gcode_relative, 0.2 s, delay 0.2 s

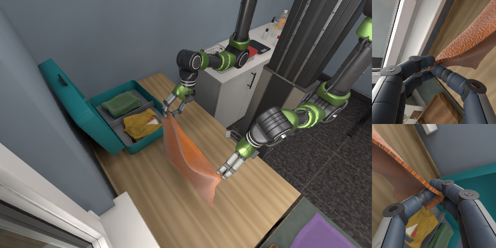R 515 -165 340, 76 0 -65, 60 -38 71, 0, tips 0 -5 144, 12 2 147, -12 2 146. L 515 167 340, 77 0 -64, -60 -37 -71, 0, tips 0 4 142, 12 -7 144, -12 -5 145. Base. Camera 805 310 942, -41 -49 -77, -79 61 3

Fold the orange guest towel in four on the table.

T1 G91 G1 X1.7 Y-1.3 Z-14.7
T2 G91 G1 X1.8 Y1.8 Z-14.7 A-0.5 B0.3 C0.0 S0.0
